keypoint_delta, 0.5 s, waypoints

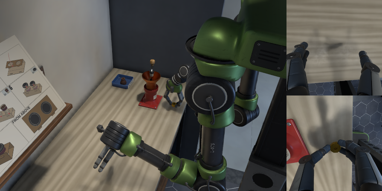R 178 941 1185, 5 100 -2, 92 -6 -38, 18, tips 0 -17 145, 12 17 147, -12 19 147. L -128 827 718, -33 93 18, 46 -1 89, 126, tips 0 75 145, 12 -74 147, -12 -74 147. Base. Camera 976, 0 60 80, 100 -1 0

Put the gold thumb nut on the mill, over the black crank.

R475378509514500493490501516t500516494i500486495m500485495 L501500498499499503498501503 B500500500
